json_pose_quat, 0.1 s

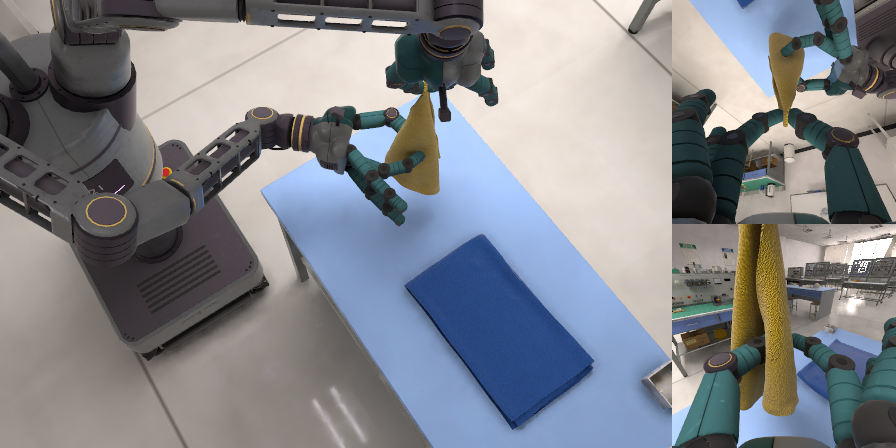R 566 656 1101, 67 74 -3, 74 -67 0, 13, tips 0 -23 232, 37 161 210, 0 18 234, -37 160 210. L 551 680 1312, -24 13 -96, -49 -87 1, 0, tips 0 17 233, 37 -124 232, 0 -11 235, -37 -124 232. Camera 1093 176 2396, -34 17 -93, 54 84 -5
{"right": {"position": [0.566, 0.656, 1.101], "rotation": [0.282, -0.656, -0.290, -0.637], "gripper": 0.013, "thumb": [0.000, -0.023, 0.232], "index": [0.037, 0.161, 0.210], "middle": [0.000, 0.018, 0.234], "ring": [-0.037, 0.160, 0.210]}, "left": {"position": [0.551, 0.680, 1.312], "rotation": [0.032, -0.958, 0.254, 0.132], "gripper": 0.000, "thumb": [0.000, 0.017, 0.233], "index": [0.037, -0.124, 0.232], "middle": [0.000, -0.011, 0.235], "ring": [-0.037, -0.124, 0.232]}}

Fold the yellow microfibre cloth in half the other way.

{"right": {"position": [0.567, 0.655, 1.100], "rotation": [0.282, -0.653, -0.290, -0.640], "thumb": [0.000, -0.022, 0.231], "index": [0.037, 0.160, 0.209], "middle": [0.000, 0.019, 0.234]}, "left": {"position": [0.551, 0.679, 1.314], "rotation": [0.031, -0.959, 0.250, 0.133], "thumb": [0.000, 0.000, 0.225], "index": [0.037, -0.125, 0.232], "middle": [0.000, 0.016, 0.222]}}
